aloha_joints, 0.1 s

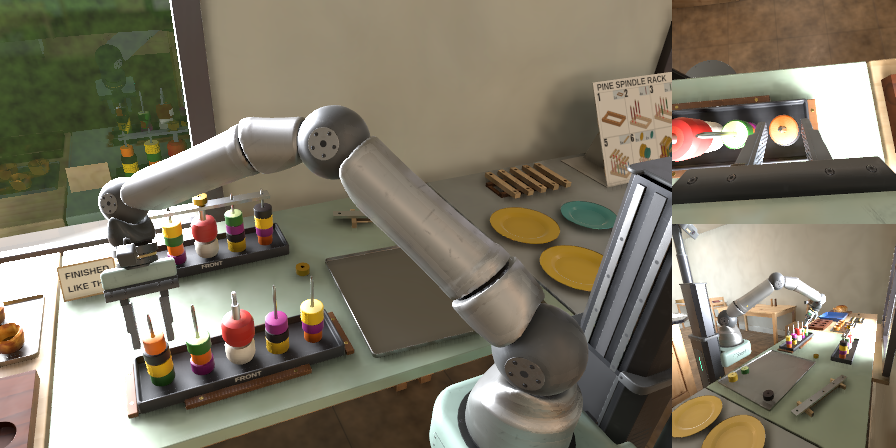R joints 58 52 27 70 3 80 53, 512 -326 106, 0 50 -87, 100 0 0, 41. Torso joints 469. Base. Camera 467 358 718, -31 -79 -53, -93 36 1
[1.006, 0.900, 0.470, 1.225, 0.050, 1.401, 0.917, 0.38, 0.469, 0.000, 0.000, 0.000]

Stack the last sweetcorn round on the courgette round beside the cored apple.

[1.006, 0.890, 0.469, 1.200, 0.054, 1.436, 0.919, 0.44, 0.469, 0.000, 0.000, 0.000]
